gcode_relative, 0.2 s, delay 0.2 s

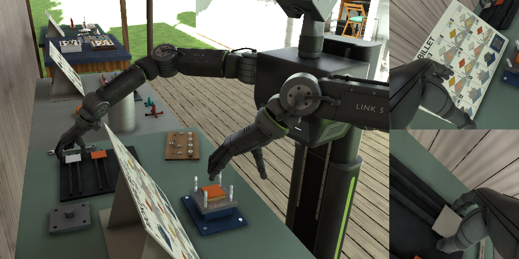R 640 -450 24, 0 0 -100, 97 -23 0, 56, tips 13 5 105, 20 73 106, 5 74 105, -8 34 55, -18 33 50. L 458 199 243, 0 0 -100, -77 64 0, 81, tips 13 10 103, 18 -89 104, 3 -90 105, -11 -90 102, -24 -88 86. Base. Camera 854 658 619, -49 -76 -42, -84 54 0

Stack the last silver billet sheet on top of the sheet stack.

T1 G91 G1 X0.0 Y0.0 Z0.0 A0.0 B0.0 C0.0 S46.9
T1 M100 (index) 0.0 -1.3 0.0
T1 M100 (middle) 0.0 -2.5 0.0
